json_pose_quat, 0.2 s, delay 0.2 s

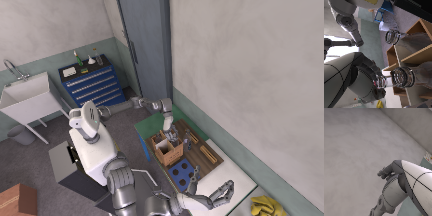R 341 -521 579, 98 21 1, 20 -94 27, 104, tips 9 -10 133, 25 112 135, 7 113 135, -11 113 131. L 474 -169 272, 26 -57 -78, 91 41 0, 29, tips 15 -28 134, 26 -74 136, 7 -72 136, -12 -67 131. Base. Camera 126 -576 1135, 38 57 -73, 78 -62 -8
{"right": {"position": [0.341, -0.521, 0.579], "rotation": [0.023, 0.683, 0.169, 0.711], "gripper": 0.104, "thumb": [0.009, -0.010, 0.133], "index": [0.025, 0.112, 0.135], "middle": [0.007, 0.113, 0.135], "ring": [-0.011, 0.113, 0.131]}, "left": {"position": [0.474, -0.169, 0.272], "rotation": [0.280, 0.513, 0.791, -0.182], "gripper": 0.029, "thumb": [0.015, -0.028, 0.134], "index": [0.026, -0.074, 0.136], "middle": [0.007, -0.072, 0.136], "ring": [-0.012, -0.067, 0.131]}, "base": [0.000, 0.000, 0.000]}

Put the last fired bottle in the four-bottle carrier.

{"left": {"position": [0.483, -0.174, 0.341], "rotation": [0.281, 0.506, 0.796, -0.179], "gripper": 0.048, "thumb": [0.013, -0.018, 0.134], "index": [0.025, -0.085, 0.136], "middle": [0.007, -0.083, 0.136], "ring": [-0.012, -0.084, 0.131]}, "base": [0.000, 0.000, -0.001]}
